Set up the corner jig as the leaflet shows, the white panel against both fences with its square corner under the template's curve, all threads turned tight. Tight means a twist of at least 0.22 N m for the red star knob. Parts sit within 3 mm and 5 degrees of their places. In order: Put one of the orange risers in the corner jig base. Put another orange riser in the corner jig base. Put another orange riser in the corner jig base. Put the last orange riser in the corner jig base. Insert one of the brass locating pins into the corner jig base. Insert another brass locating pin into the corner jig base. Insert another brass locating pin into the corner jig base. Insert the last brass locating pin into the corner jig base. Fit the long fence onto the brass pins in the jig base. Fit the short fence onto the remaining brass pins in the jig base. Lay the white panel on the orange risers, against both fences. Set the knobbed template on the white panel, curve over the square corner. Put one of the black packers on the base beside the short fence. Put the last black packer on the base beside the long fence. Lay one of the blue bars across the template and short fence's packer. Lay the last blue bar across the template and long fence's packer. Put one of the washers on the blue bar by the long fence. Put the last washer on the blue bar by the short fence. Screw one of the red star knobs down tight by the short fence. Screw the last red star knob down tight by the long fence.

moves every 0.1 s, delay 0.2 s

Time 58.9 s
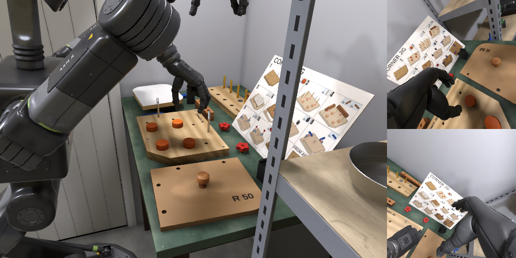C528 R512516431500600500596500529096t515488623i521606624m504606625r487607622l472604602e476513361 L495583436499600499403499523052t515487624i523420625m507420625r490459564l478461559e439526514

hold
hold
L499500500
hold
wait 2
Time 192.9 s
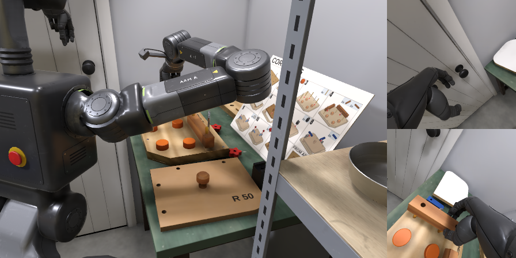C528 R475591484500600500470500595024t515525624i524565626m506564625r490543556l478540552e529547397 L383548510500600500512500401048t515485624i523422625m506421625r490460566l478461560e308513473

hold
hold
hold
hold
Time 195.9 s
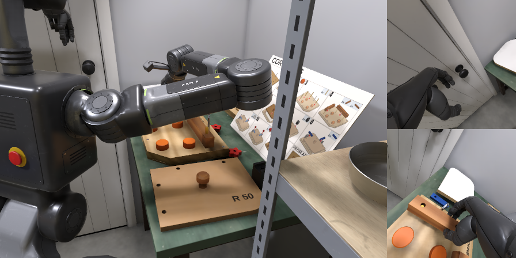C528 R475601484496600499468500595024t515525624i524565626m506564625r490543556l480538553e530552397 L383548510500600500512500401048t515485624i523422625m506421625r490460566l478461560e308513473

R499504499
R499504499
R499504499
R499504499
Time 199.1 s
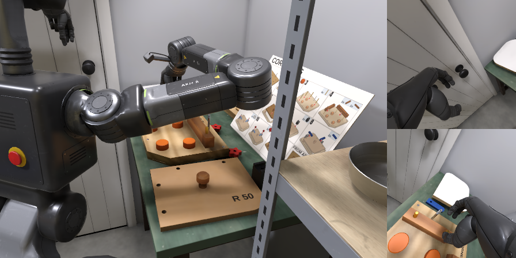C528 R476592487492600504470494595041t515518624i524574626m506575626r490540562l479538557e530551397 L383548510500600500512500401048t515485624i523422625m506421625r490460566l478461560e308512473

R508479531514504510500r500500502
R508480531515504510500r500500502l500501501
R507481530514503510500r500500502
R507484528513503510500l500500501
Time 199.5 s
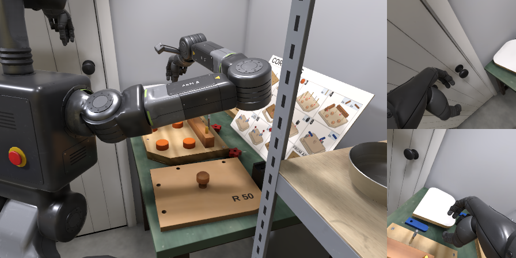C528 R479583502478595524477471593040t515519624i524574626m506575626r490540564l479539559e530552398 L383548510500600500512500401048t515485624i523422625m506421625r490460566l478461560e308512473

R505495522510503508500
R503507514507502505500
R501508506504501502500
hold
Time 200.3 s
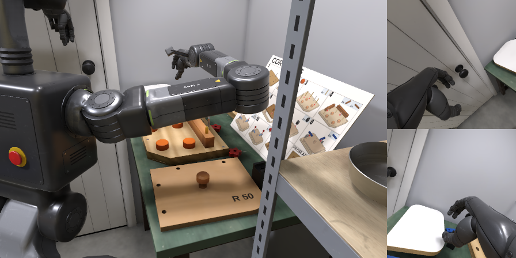C528 R483579516466583544488449585040t515519624i524574626m506575626r490540566l479539560e530556402 L383548510500600500512500401048t515485624i523422625m506421625r490460566l478461560e308512473

Rt500487502i497515502m499482487
Rt500477500i494523500m499470467
Rt500474498i493522498m500476458
Rt500481497i494516496m501489466
Rm501498485
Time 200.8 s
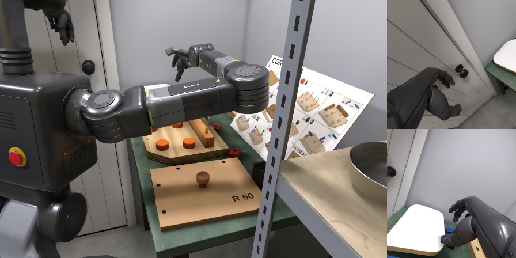C528 R483579516466583544488449585050t515507626i521590628m505554610r490540566l479539560e530556402 L383548510500600500512500401048t515485624i523422625m506421625r490460566l478461560e308512473

Rm501499494
Ri500501500m500500497
hold
hold
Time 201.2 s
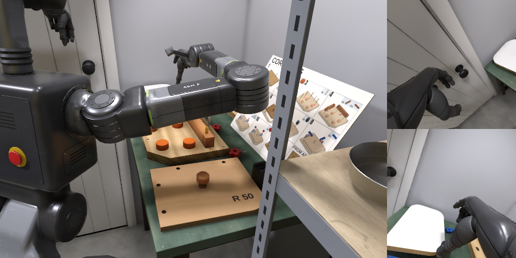C528 R483579516466583544488449585071t515488623i515605624m506543577r490540566l479539560e530556402 L383548510500600500512500401048t515485624i523422625m506421625r490460566l478461560e308512473

hold
R499498499500500501500
R497497499500501504500
R494495500499502508500
R491492500497502513500e500498501
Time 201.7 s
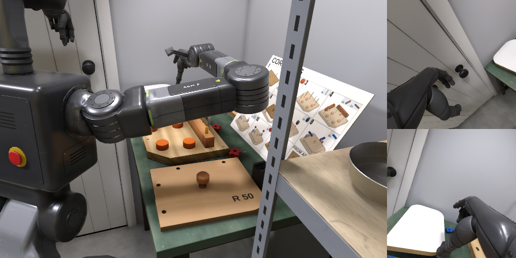C528 R483579516466583544488449585072t515488623i515606624m506543575r490540566l479539560e530556402 L383548510500600500512500401048t515485624i523422625m506421625r490460566l478461560e308512473

R488489500496503517500e500498502
R487488500495503521500e500499502
R485485500494503525500
R485481501492504529500
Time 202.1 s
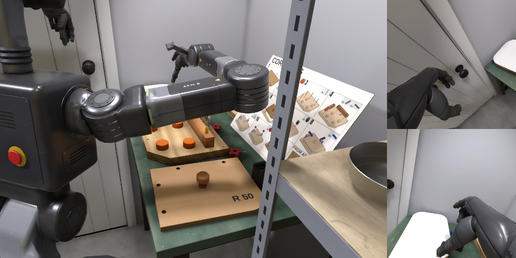C528 R479576517453577543500451587072t515488623i515606624m506543575r490540566l479539560e530556402 L383548510500600500512500401048t515485624i523422625m506421625r490460566l478461560e308512473

R485479501491505532500
R486476502490505536500
R488473503488505540500
R491472504486505543500
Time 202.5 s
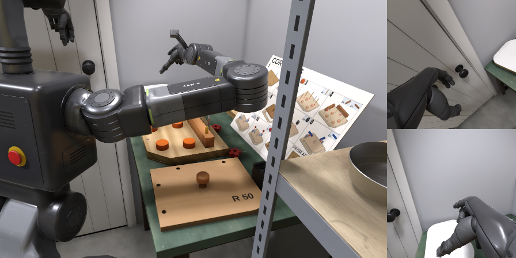C528 R472568517427555540524466591072t515488623i515605624m506543575r490540566l479539560e530556404 L383548510500600500512500401048t515485624i523422625m506421625r490460566l478461560e308512473

R495471505485505545500
R498471506484504548500
R502472508482504550500
R507474510481503553500
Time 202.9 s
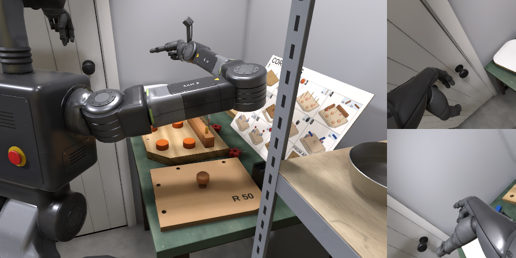C528 R468555519409509540540506591072t515488623i515605624m506543575r490540566l479539560e530556405 L383548510500600500512500401048t515485624i523422625m506421625r490460566l478461560e308512473

R511477510480503554500
R515483511479503555500
R516487511479502556500
R518494512479501557500
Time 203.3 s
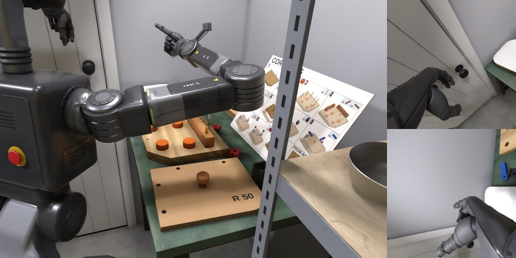C528 R472542524427453550519556581072t515488623i515605624m506543575r490540566l479539560e529557408 L383548510500600500512500401048t515485624i523422625m506421625r490460566l478461560e308512473

R519500512479501558500e499503506
R518505512479502557500e499500505
R515510510479501556500e498502507
R513515509479501556500e498503507
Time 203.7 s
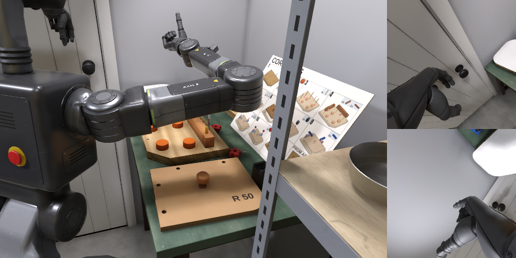C528 R482539531482431570463571560072t515488623i515605624m506543575r490540566l479539560e529559411 L383548510500600500512500401048t515485624i523422625m506421625r490460566l478461560e308512473

R511520507480502555500e499504505
R507522505481503553500e499504505
R503523504482504551500e498503507
R499523502483504548500e498502506
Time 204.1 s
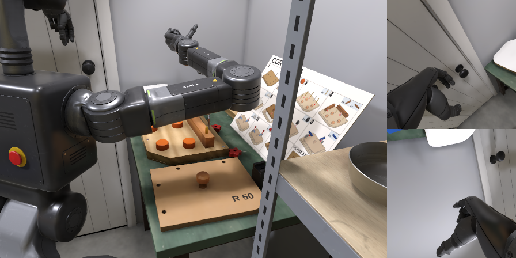C528 R490546535532463587417533545072t515488623i515605624m506543575r490540566l479539560e528560413 L383548510500600500512500401048t515485624i523422625m506421625r490460566l478461560e308513473

R496522500484504546500e499503504
R494522498484504544500e499503504
R492521497485505540500e499502504
R491517497487505535500e499500503
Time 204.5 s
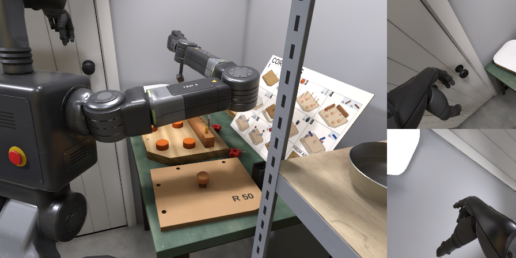C528 R491559537546516587415480548072t515488623i515605624m506543575r490540566l479539560e528561415 L383548510500600500512500401048t515485624i523422625m506421625r490460566l478461560e308512473

R491515497488505532500
R491513496489505529500
R491512496490505524500
R492509496491504520500e499498502
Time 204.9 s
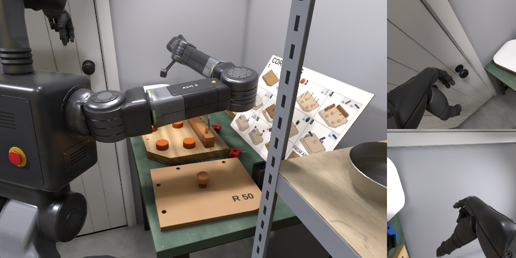C528 R487569536532555577439449561072t515488623i515605624m506543575r490540566l479539560e527562417 L383548510500600500512500401048t515485624i523422625m506421625r490460566l478461560e308512473

R493506496493503517500
R495504497495503513500
R496503498496502508500
R498500499498501504500
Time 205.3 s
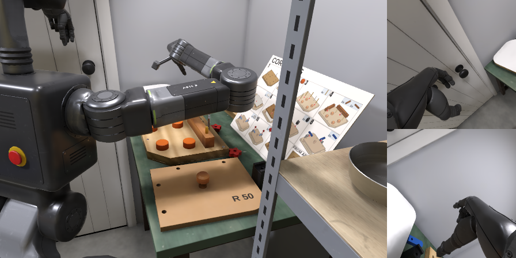C528 R484574534515572568462441571072t515488623i515605624m506543575r490540566l479539560e527562418 L383548510500600500512500401048t515485624i523422625m506421625r490460566l478461560e308512473

R499499499
hold
hold
hold
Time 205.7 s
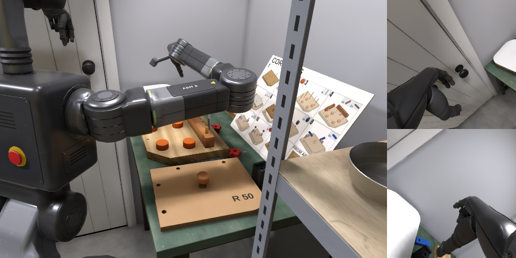C528 R482576534511576565468441574072t515488623i515605624m506543575r490540566l479539560e527563418 L383548510500600500512500401048t515485624i523422625m506421625r490460566l478461560e308512473

Lt500501501i500497501m500502499
Lt500508502i498490502m499515493
Lt500517501i495481500m499531474
Lt500522499i494481499m500531463
Lt500519497i494484496m501517460
Li496491498m501505479
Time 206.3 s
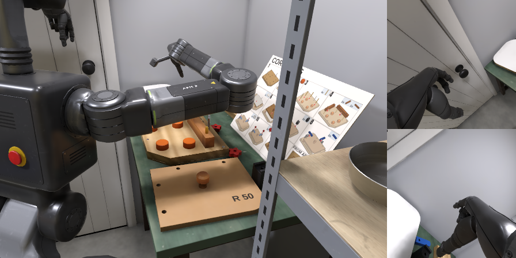C528 R483576534511575565468441574072t515488623i515605624m506543575r490540566l479539560e527563418 L383548510500600500512500401056t515498626i520407627m505447607r490460566l478461560e308512473

Lm501500489
Lm500500496
hold
hold
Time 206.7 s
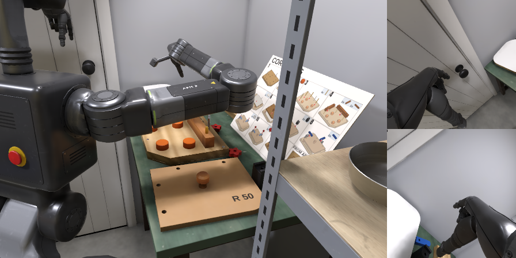C528 R483576534511575565468441574072t515488623i515605624m506543575r490540566l479539560e527563418 L383548510500600500512500401072t515512623i515394624m506456576r490460566l478461560e308512473

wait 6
R500502502496500500500t500504501i500497501 L507508502501498499500t500491502i500510502
R500506506492499501500t500509502i500491502 L516518506501497497500t500485502i500516502
R501510510489499501500t500512501i500489501 L525527509501495496500t500484501i500516501
R501512512487499501500t500513500i500488500 L529532511501494495500t500488500i500512500
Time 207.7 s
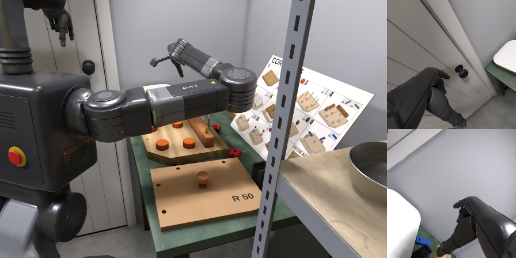C528 R483576534511577563468443575070t515489623i515605624m506543575r490540566l479539560e526562419 L384549511501600501513501401069t515511623i515397624m506456575r490460566l478461560e309512474

R501513514485499502500t500510500i500489500 L532536511502494494500t500490500i500511500
R501513514485499502500t500511500i500488500 L532536511502493494500t500494500i500505500e530503516
R501513513485499502500t500503500i500497500e486490523 L532537511502493494500t500495500i500505500e533504516
R501514513484498502500t501512500i501490500m500500498r500500498l500500498 L533537512502493494500t500496500i500502500e535508518
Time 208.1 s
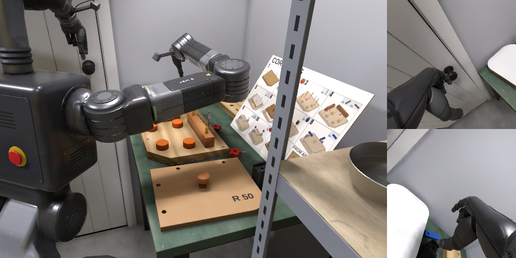C528 R483582539508588547468457585047t515504624i515589625m506543575r490540566l479539560e523558426 L397563515507600503521501402041t515493625i515416625m506456575r490460566l478461560e320514481

R501514515484498502500t500503500i500496500m500500499r500499500l501500500 L533537512502493494500e536512518
R501515515484499501500t500503500r500500501 L532537512502493494500t500499500i500503500e536514517
R501515514485499501500t500503499i500495499r500500501l500500501 L532536512502494494500t500495499i500508499m500500498r500499499l501500498e536517516
R500515513486499502500t501512498i501486498m500500498r500501498l500501498 L532535511502494494500t500499500i500501500m500500499r500500501l501500500e536518514
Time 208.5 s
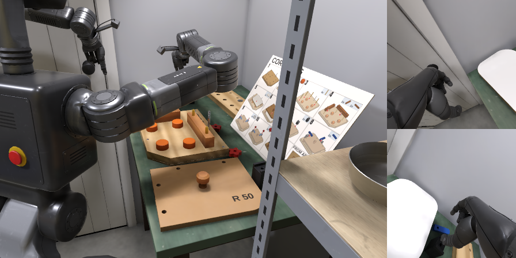C528 R484589544503597525467477591032t515514625i516579626m506544573r490540565l479539559e516555437 L412580521515599506532501405033t515487625i515420625m506456575r490460566l478461560e335517488

R499520510488499502500t500500499i499500500m500500501r500501500l500501500 L525535509502495495500i500497500r500500501e531519512
R499521508491499501500t499496501i499506501r500500501l500500501 L517532506501496496500m500500501r500500501l500500501e523518510
R500521503t499494501 L508527502
R499516500499500499500 L502520500e506517509
